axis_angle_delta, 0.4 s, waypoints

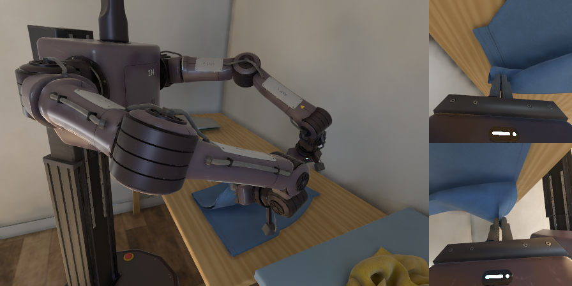R 422 21 138, -61 66 -42, -73 -68 0, 5. L 619 324 87, -3 49 -87, -90 -38 -18, 2. Base. Camera 488 -595 528, -21 90 -39, 96 26 9

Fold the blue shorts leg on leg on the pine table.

right position: 1.6 -1.7 -1.4; rotation: -0.77 -0.64 0.00 7.7; gripper: 0.7
left position: 1.0 -1.0 -0.5; rotation: 0.81 0.22 -0.55 1.2; gripper: 0.0
base: 0.0 0.0 0.0
